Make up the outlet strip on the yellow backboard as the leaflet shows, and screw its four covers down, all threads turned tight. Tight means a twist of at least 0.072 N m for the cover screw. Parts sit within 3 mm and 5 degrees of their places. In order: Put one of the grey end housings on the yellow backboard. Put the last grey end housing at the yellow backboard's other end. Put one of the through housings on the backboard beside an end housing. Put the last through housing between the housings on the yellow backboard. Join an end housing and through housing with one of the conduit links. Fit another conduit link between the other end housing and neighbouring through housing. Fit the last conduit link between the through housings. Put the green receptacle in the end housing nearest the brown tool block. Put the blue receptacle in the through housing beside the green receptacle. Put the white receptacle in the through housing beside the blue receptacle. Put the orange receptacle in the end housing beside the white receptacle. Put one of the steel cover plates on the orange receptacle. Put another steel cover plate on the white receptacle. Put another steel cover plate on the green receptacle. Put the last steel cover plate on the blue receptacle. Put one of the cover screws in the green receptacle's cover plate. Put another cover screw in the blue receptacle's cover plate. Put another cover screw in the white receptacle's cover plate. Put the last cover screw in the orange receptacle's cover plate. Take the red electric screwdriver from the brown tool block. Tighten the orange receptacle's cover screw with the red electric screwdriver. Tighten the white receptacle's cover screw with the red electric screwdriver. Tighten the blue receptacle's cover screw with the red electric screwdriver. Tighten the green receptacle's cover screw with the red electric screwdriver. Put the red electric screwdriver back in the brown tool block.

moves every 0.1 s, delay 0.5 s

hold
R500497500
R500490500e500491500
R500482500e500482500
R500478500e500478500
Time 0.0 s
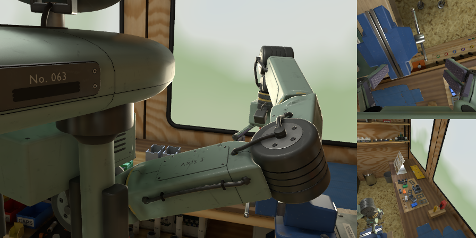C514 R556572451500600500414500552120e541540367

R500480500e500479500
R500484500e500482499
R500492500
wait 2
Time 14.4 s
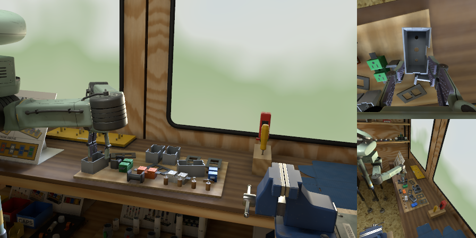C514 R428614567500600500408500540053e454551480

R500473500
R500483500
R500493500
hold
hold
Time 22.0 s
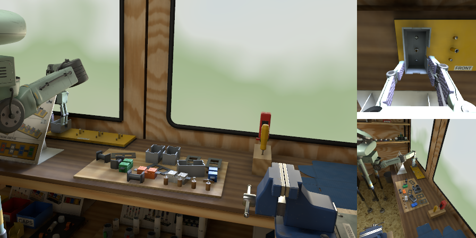C514 R355610662499600500597501476053e399540584

R500501500500500500500
hold
hold
hold
R500491500
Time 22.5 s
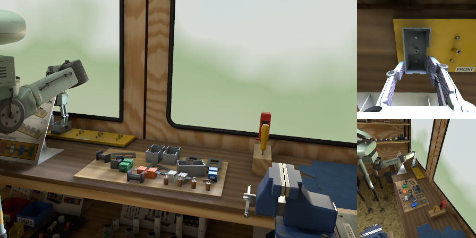C514 R355611662499600499597500477055e399541584

R501483499500500500503
R506482496500501500500
R514485491500503500500
R526491483500506500500
R537496476500508500500
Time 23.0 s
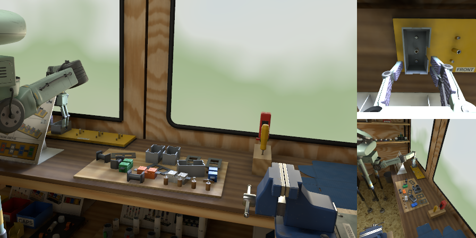C514 R355610662499600500597500476065e399540584

R544499472499510500500
R545500470499510500500e543497471
R544500470499510500500e542501469
R545499471499510500500e540506468
R546499471499510500500e537505466
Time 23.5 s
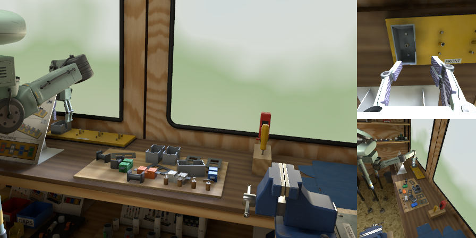C514 R366604655500600500595500469068e410533576

R545500471499510500500
R544499471499510500500
R546499470499510500500
R545499471500510500500e526509463
R546499471500511500500e525512461
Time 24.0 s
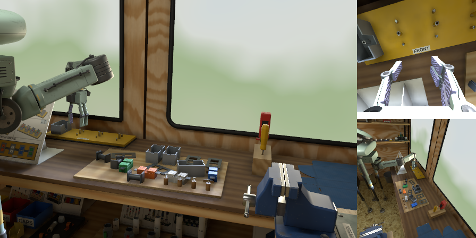C514 R390603638500600500587501451068e432533558

R546500470499510500500e520506461
R545499470499510500500
R546499470499510500500
R544500471499510500500
R546500470499510499500
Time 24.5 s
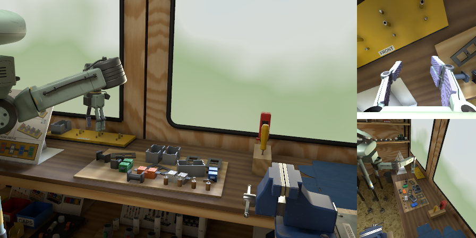C514 R414603622499600501576501435068e446534536

R545499471500510499500
R545499471500510500500
R546499470500510500500
R544499471499510500500
R545499471499510500500
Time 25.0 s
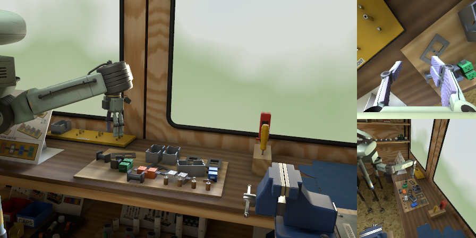C514 R439602604500600500562500422068e452534515

R545499471500510499500
R544500471500510499500
R545500470499510500500
R546500470499510500500
R546499470500510499500
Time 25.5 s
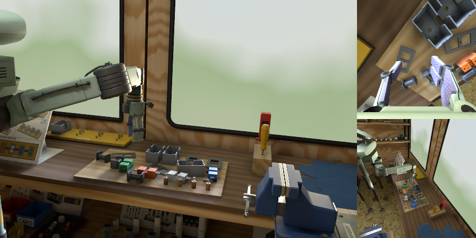C514 R463602588499600500546500411068e453534498

R545499471500511499500
R545499470500511499500
R543500472500509500500
R537501476500508500500
R529503482500507499500
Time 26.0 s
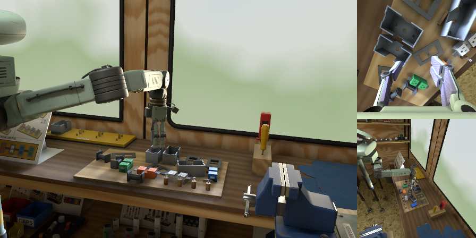C514 R487601571499600500529500404068e452535488

R517508490
R507512496
R501510500
R500505500
R500502500
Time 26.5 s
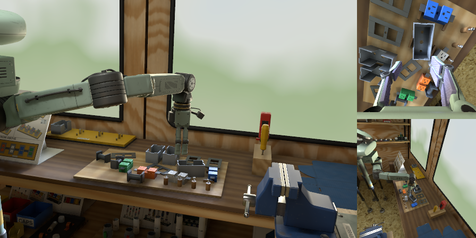C514 R508602556499600500512500401068e452538485

hold
hold
hold
R500505499500501500500
R500511499
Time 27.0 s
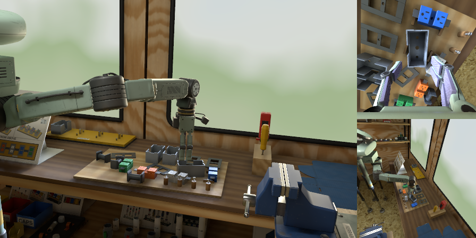C514 R510606555500600500511500401068e453540485

R500517499
R500520499500500501500
R500516499
R500510500
R500505501
hold
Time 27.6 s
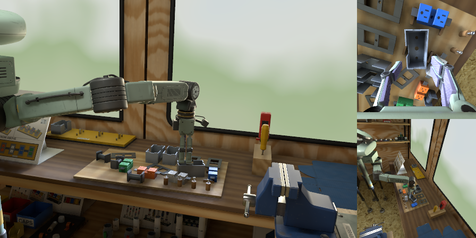C514 R510610555500600500510500401068e453542485

R500500500
R500500499500500500476
hold
hold
hold
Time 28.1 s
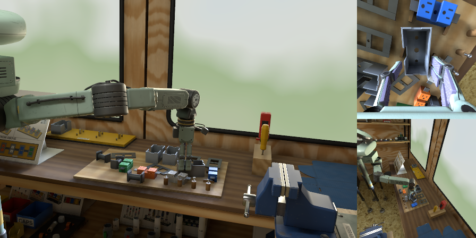C514 R510615555499600500510500401068e454545485

hold
hold
hold
hold
hold
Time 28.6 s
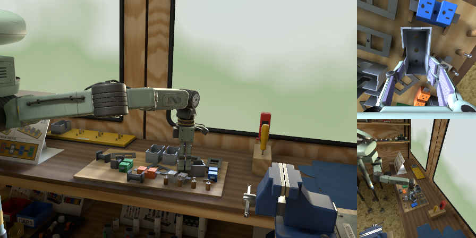C514 R510615555499600500510500401054e454545485

hold
R500492500
R500483500
R500472500
R500468500
R500472500
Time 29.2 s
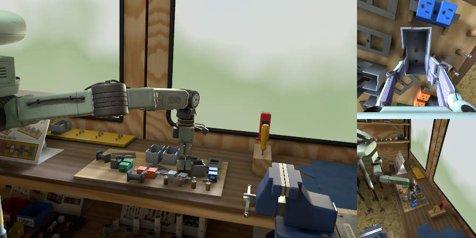C514 R510615555499600500510500401053e454545485

R500483500
R500492501
hold
hold
hold
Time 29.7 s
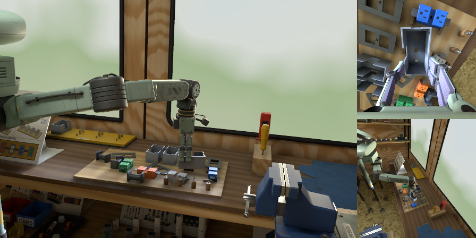C514 R510603555499600500510500401053e452539485

R495500505500498500500
R489499512500495499500
R479498523500491499500
R471498531500488500500
R467498536500486500500
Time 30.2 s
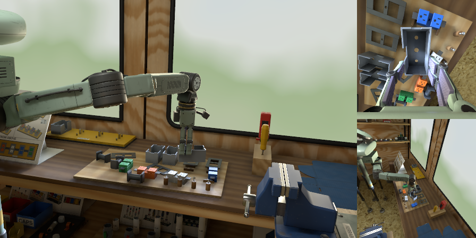C514 R510600555499600500510500401053e452538485

R466498538500485500500
R466498538501484500500
R464498538501484501500
R464498538500485501500
R465499538500485500500
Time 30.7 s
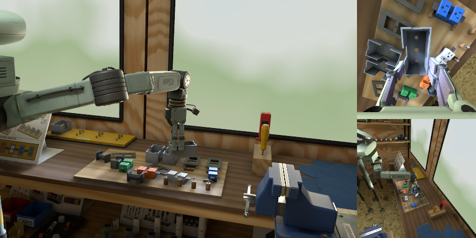C514 R498600568500600500528500404053e453536490

R466499538500485500500
R465499538501485500500
R465500537501485500500
R464500538500484500500
R466500538500485500500
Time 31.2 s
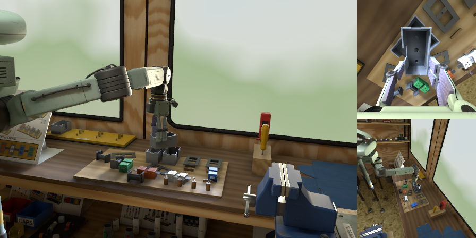C514 R480599589500600500554500416053e453536503

R465500538501485500500
R466500537501485500500
R465500538501485500500
R465500538500485500500
R466500538500485499500
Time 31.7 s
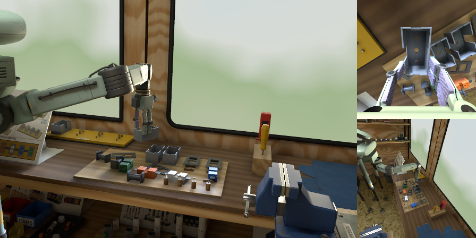C514 R461599611500600500577500436053e451537521

R467500537501485499500
R469500533501486500500
R477504524501490500500
R485508516501494500500
R493510508
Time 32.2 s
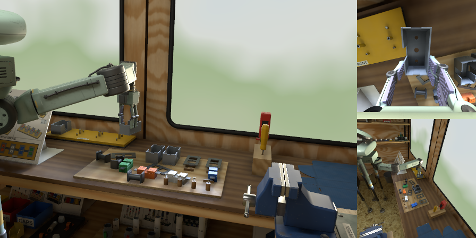C514 R444599630499600499590500457053e446538538

R498510502500499500500
R500507500
R500504500
hold
R500501500
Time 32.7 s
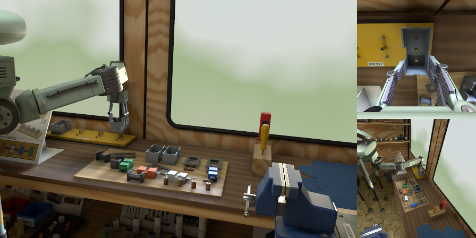C514 R432602644500600500597500475053e438542554

hold
hold
hold
hold
hold
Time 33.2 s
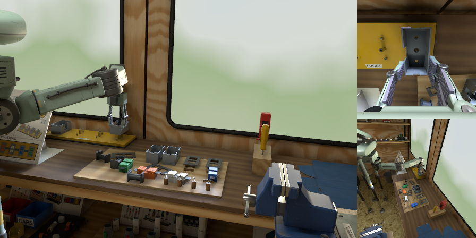C514 R432604644500600500597500476053e438543554

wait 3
R500501498
R499502497
R499503498
R500505500
R500508500
R500510500
R500512500
R500512500
R500509500
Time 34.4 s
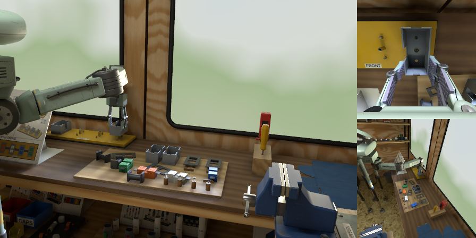C514 R432606643500600500597500476053e439543553

R500506500
R500503500
hold
hold
R500500500500500500512
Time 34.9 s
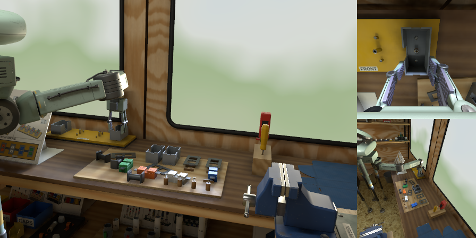C514 R432612643500600500597500476053e439546554

hold
hold
hold
hold
hold
hold
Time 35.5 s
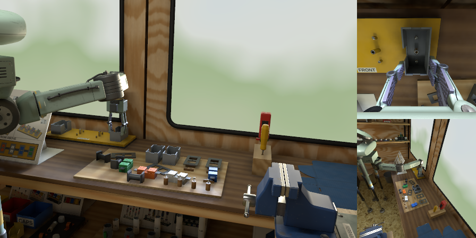C514 R432613644500600500597500476055e439547554

hold
R500492500
R501484499500500500460
R506481495500500500460
R514484489500500500460
R525488479500500500460
R535493471500499500464
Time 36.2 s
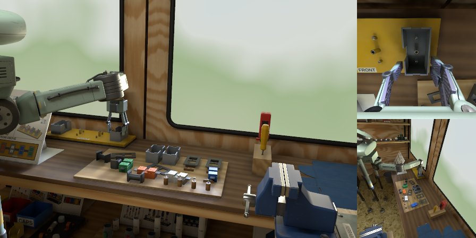C514 R432611644500600500597500476065e439546554

R540496468
R542497466
R542497465
R542497465
R542497466499499500500
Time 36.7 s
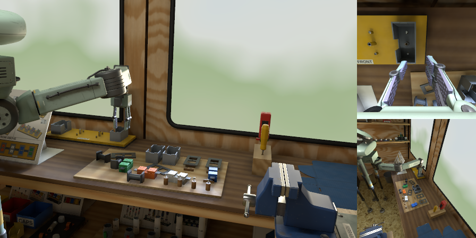C514 R442604635500600500597500476036e444542544

R541498467
R542498466
R543499465500500500500
R541499466
R541499466500499500500
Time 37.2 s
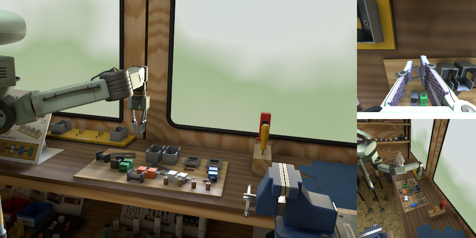C514 R464602615500600500597500477017e451541526

R541499466
R540500467
R536502471
R528504477
R516509487
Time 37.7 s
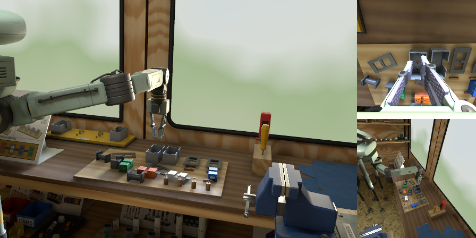C514 R484601598500600500597500478017e454541514

R507512495
R502510499
R500505500
hold
R499501500
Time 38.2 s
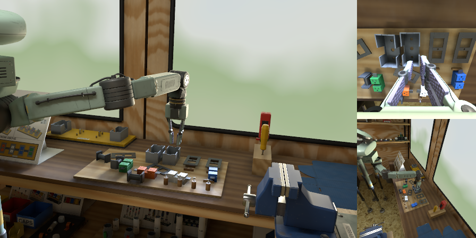C514 R503603582500600500598500478017e455544505

hold
hold
hold
R500506500500499500500
R500512500
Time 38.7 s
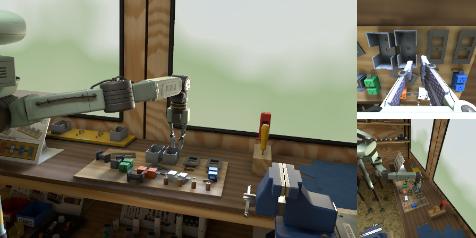C514 R503606581500600500598500478017e456545505

R500519500
R500522500
R500518500
R500512500
hold
hold
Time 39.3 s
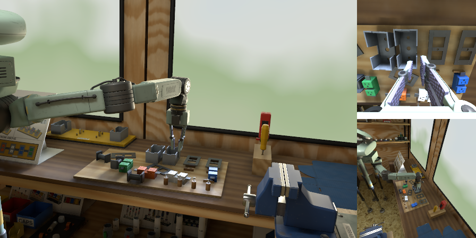C514 R503610581500600500598500479017e456547504

R500500500
R500500500500500501483
hold
R500500500500500500500
hold
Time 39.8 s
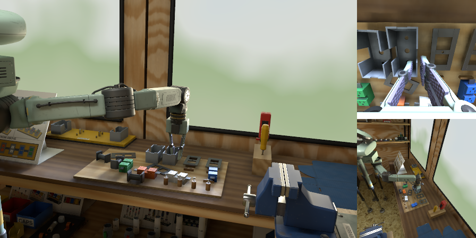C514 R503617581500600500598500479017e456550504

hold
hold
hold
hold
hold
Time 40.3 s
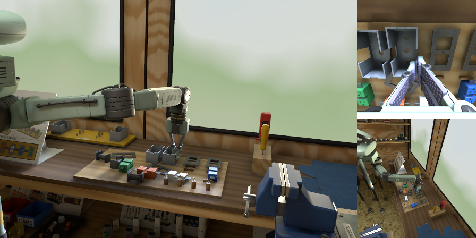C514 R503617581499600500598501479003e456550504

hold
R500492500
R500483500
R500472500
R500467500
R500473500
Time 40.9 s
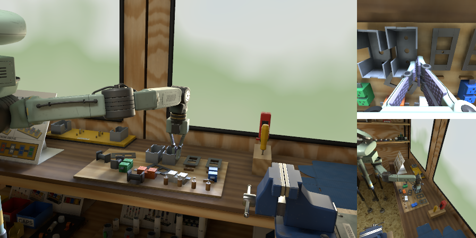C514 R503617581500600500598500479002e456550504

R500483501
R500492501
hold
hold
hold
